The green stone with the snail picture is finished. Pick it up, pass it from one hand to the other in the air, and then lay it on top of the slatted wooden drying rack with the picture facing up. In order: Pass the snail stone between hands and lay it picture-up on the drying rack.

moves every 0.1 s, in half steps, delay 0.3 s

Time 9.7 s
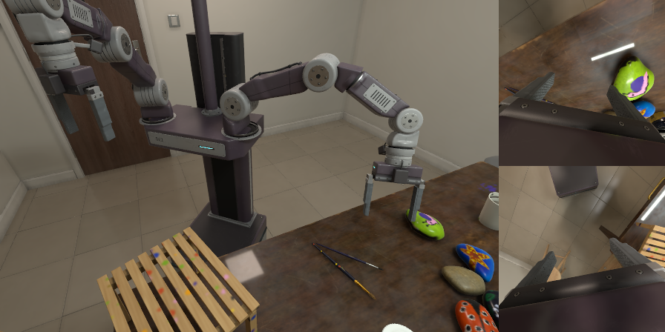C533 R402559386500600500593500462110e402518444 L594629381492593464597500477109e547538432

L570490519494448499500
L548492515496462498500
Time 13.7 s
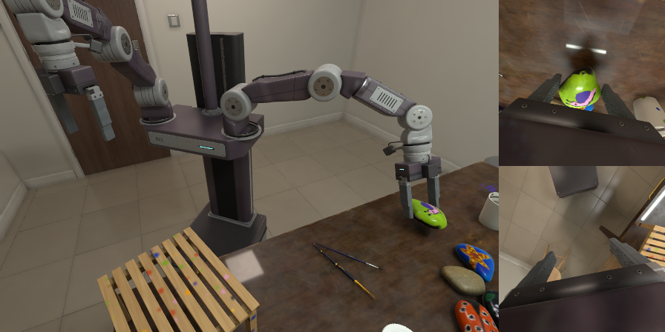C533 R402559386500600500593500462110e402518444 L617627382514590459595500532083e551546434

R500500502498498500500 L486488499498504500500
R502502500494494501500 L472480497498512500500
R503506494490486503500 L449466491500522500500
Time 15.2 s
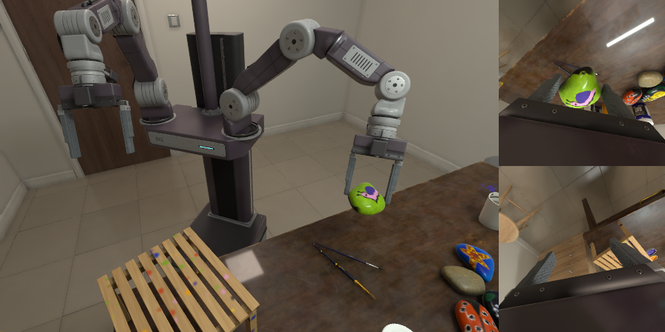C533 R413568375506592461599500515110e403502465 L565602371480590461589500454083e530517431

R530516479472462487500 L369484478500552502500
R530516481474462485500 L369484478498552502500
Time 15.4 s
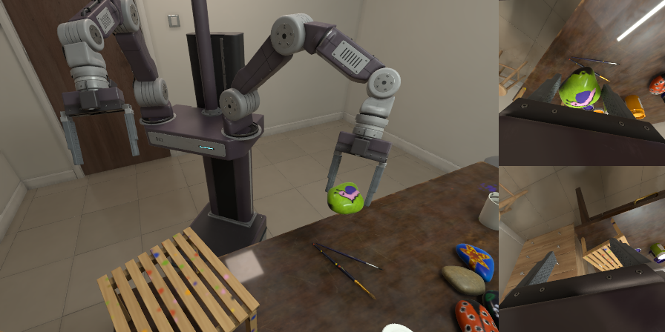C533 R416570373515587454596500529110e403501468 L552599368474590466578499437083e524513430

R528514481474462483500 L369484478498554502500
R530514483476460480500 L369484479500554502500
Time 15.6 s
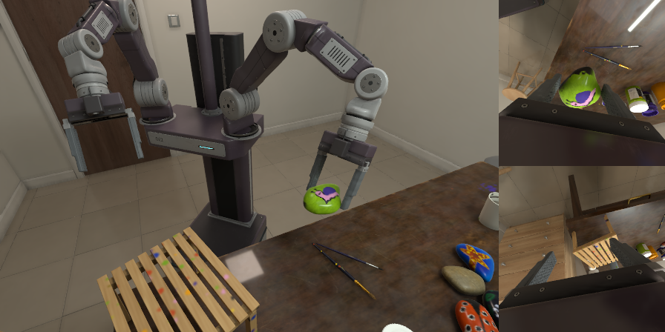C533 R419572371525582448591499542110e401501468 L538597366467590472564499423083e519512428

R532514483476460478500 L369484479500554502500
R536512482477462476500 L371484479498552502500
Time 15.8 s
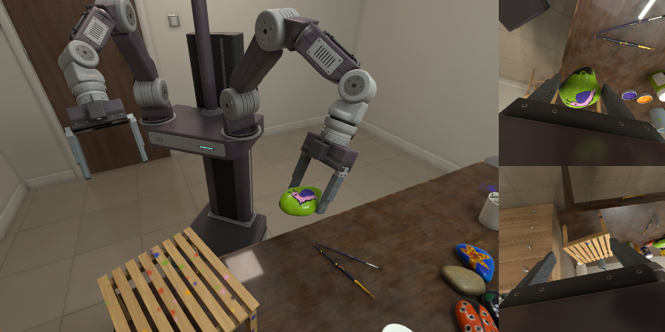C533 R422574369536576445584499554110e400502466 L525596363463590478549500413083e515510425

R539510484479462476500 L371486479498552502500
R539510488481464476500 L371484479500552502500
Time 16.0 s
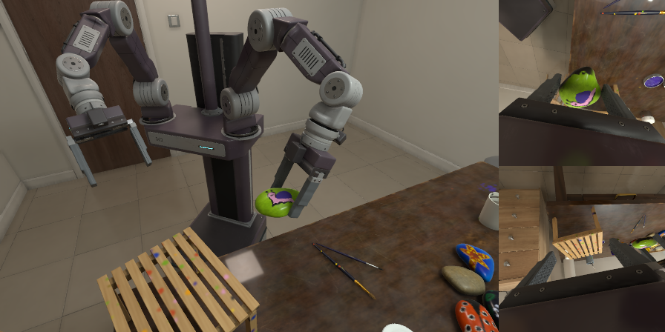C533 R426576367548569445575499566110e398504462 L512595361459590487531500405083e510511422

R537512490483466476500 L375484479500552502500
R535510492488470479500 L387486482500548504500
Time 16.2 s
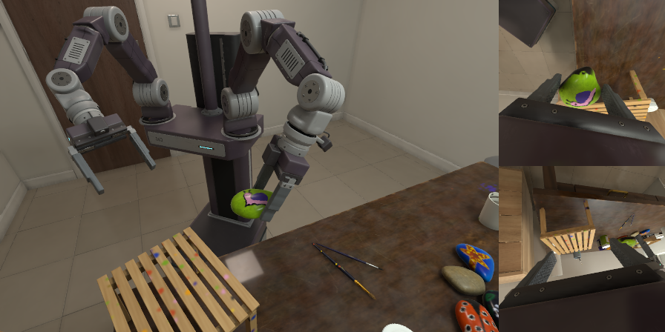C533 R429578365561560448566499575110e396507456 L498594358458590494513500401083e505511419

R530508495490476483500 L404488486498540504500
R522504498495486488500 L431490491498528502500
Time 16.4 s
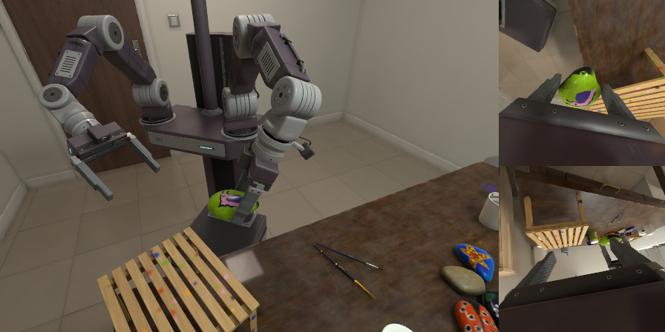C533 R434579363572551453555500584110e394513450 L485593356457590503494500400083e499514414

R514500501497492492500 L457492496500516502500
R508498503498496496500 L480494500500508502500
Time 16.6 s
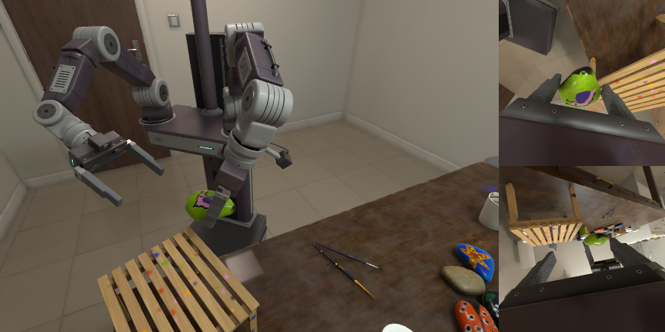C533 R437581362580544460545500589110e392519444 L473592354458590511476500403083e494517409

hold
hold
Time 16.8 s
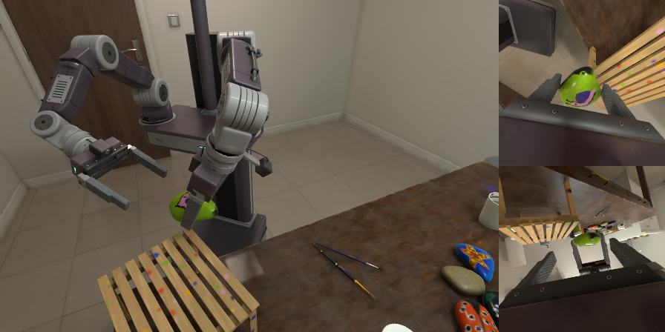C533 R440581361585539464540500592110e392522440 L466591352460590515465500406083e490520406

hold
hold
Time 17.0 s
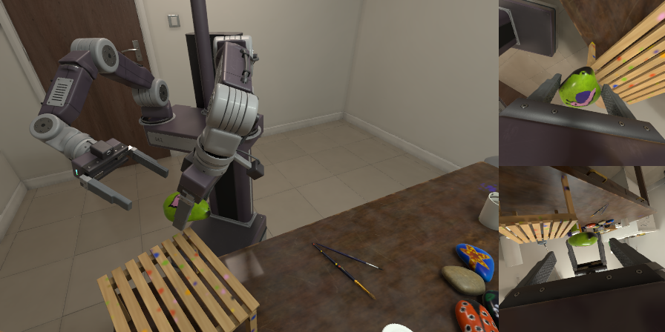C533 R441581361586538465538500593110e392524439 L463591352460590516462500407083e489522405

hold
R498496504 L500494504
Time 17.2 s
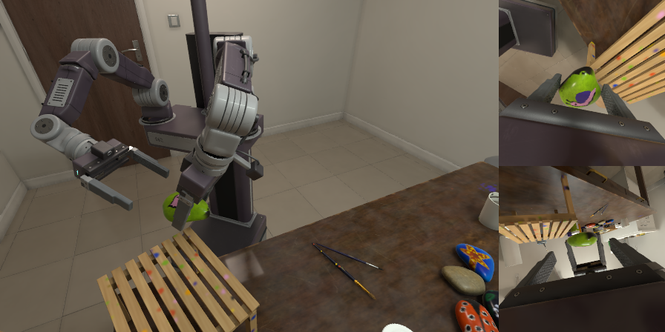C533 R441581361586537465538500593110e392524439 L463591352460590516462500408083e489522405

L501494506
R496496504
hold
R498498504
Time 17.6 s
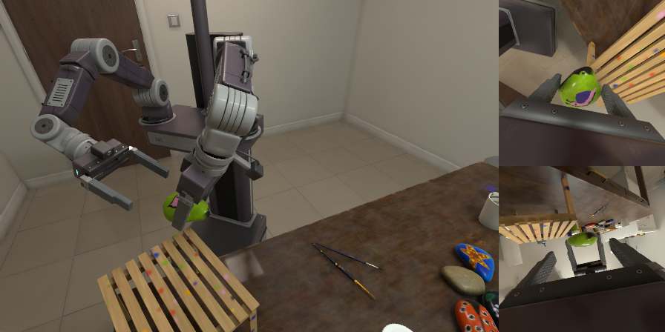C533 R441581361586537465538500593110e392524440 L463591352460590516462500408083e489522405

hold
R502498502
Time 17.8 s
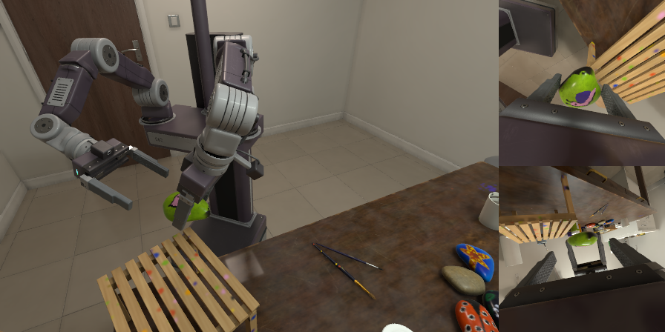C533 R441581361586538465538500593110e392524440 L463591352460590516462500407083e489522405

R508500499
R516504496
R531512491
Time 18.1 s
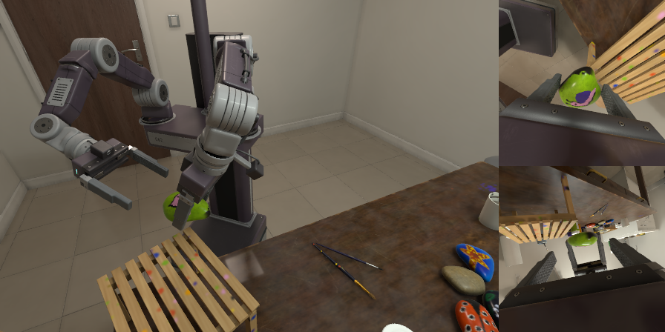C533 R441581361586538465538500593110e391523440 L463591352460590516462500408083e489522405

R547518485
R556522482
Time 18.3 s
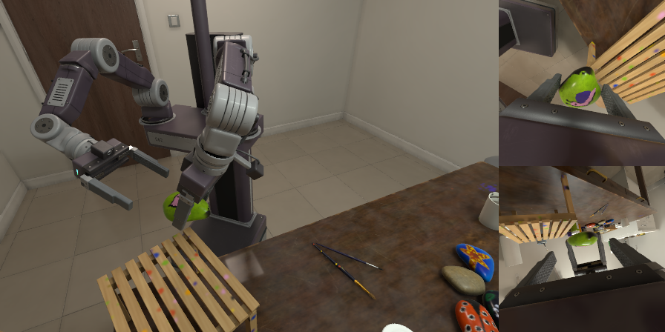C533 R441581361586538465538500593110e392524439 L463591352460590516462500408083e489522405

R558522482
R549518485
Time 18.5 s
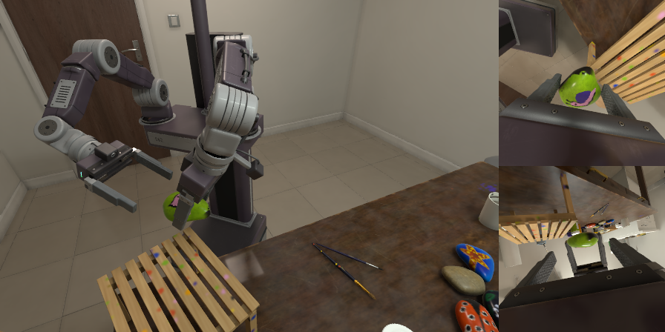C533 R444583359586538465538500593110e393525438 L463591352460590516462500408083e489522405

R535512490
R523508494
